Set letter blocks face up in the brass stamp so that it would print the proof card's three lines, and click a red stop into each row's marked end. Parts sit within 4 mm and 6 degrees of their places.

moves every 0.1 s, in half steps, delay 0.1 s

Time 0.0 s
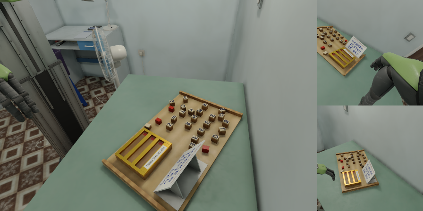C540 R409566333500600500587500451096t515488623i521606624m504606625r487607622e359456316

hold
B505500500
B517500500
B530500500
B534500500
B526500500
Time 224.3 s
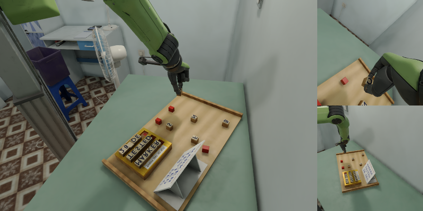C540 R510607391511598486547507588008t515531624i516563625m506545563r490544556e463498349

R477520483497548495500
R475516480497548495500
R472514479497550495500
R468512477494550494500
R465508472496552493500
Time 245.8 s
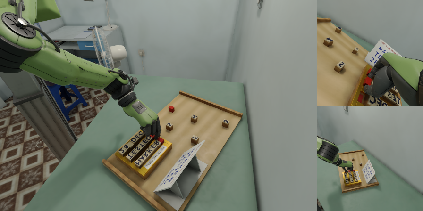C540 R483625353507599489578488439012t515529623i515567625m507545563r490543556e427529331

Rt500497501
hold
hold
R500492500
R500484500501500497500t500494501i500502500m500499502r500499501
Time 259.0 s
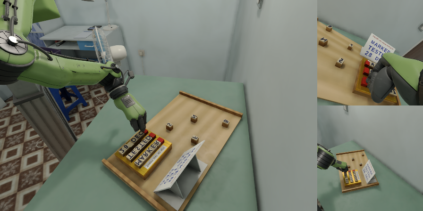C540 R474623359508599491565488425000t521544581i518549625m506544575r490540566e421535332

R501490502500494500500
R502482499497494499500i499502501
R517488486496490498500i499505502
R534500471498488497500
R534508471499492498500
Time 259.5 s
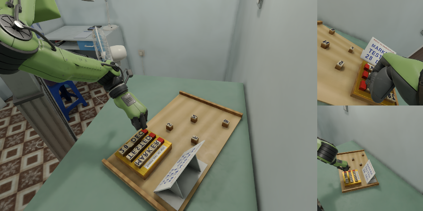C540 R477620357510599490570486430000t521544580i517546624m506544575r490540566e429526331

R524512482
R511510491
R502508499500502500500
R498508501500504500500i500501500
R498512501501504502500
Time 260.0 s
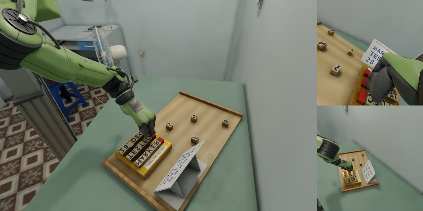C540 R482623353511599490571485431000t521544580i517548625m506544575r490540566e427529331

R500516500501504502500
R498518501i499502501
R496522500502502503500
R497526499502502503500
hold
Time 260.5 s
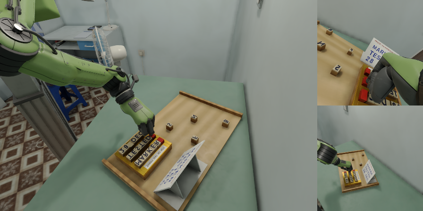C540 R481623354511599490568485429000t521544580i517552626m506544575r490540566e424533332

Ri500497499
hold
Ri500496499
hold
R500520493502498503500i500497499
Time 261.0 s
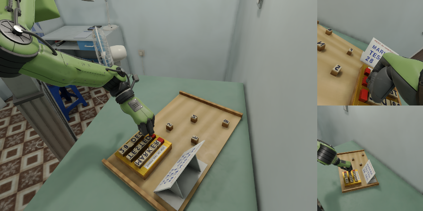C540 R481623354511599489568485428000t521544580i517551625m506544575r490540566e424533332

R502512492502496503500i501495499
R502506492501494502500i501494498
R501498495501494502500i501495498
R501488497500494500500
R500482500499492498500
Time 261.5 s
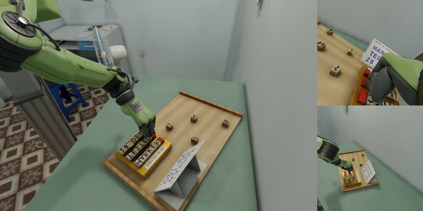C540 R482622353511599490571485431000t521544580i518544623m506544575r490540566e430526331

R515488487497490499500i500501500
R534500471497490499500
R534508471
R523512480500498500500
R511510491
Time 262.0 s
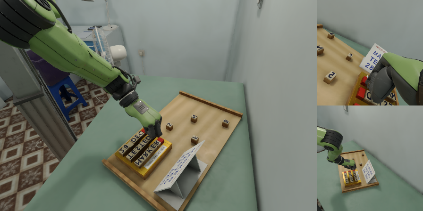C540 R488622348512599490576484437000t521543580i518544623m506544575r490540566e436520332

R503508498500502500500
R499508503500504500500
R499510503500504500500i499502501
R498514501501504502500
R497518499501504502500
